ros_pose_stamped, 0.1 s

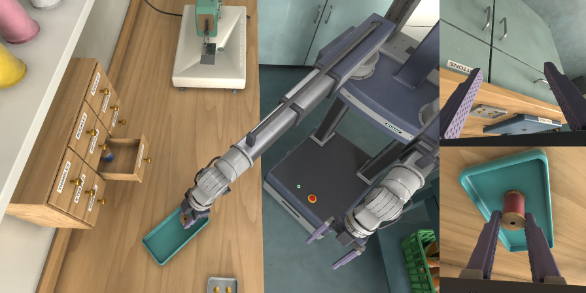R 853 -172 45, 40 -14 -91, 34 94 0, 29. L 618 170 55, 50 0 -87, 0 100 0, 80. Camera 901 51 888, -31 -35 -88, -74 67 -1
right_pose: {position: {x: 0.8526, y: -0.1718, z: 0.0451}, orientation: {x: 0.166, y: 0.962, z: -0.037, w: 0.212}}
right_gripper: {position: 0.0294}
left_pose: {position: {x: 0.6180, y: 0.1702, z: 0.0549}, orientation: {x: 0.000, y: 0.966, z: 0.001, w: 0.259}}
left_gripper: {position: 0.0800}

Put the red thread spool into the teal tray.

right_pose: {position: {x: 0.8537, y: -0.1723, z: 0.0440}, orientation: {x: 0.167, y: 0.962, z: -0.036, w: 0.211}}
right_gripper: {position: 0.0474}
left_pose: {position: {x: 0.6187, y: 0.1701, z: 0.0544}, orientation: {x: 0.000, y: 0.966, z: 0.001, w: 0.259}}
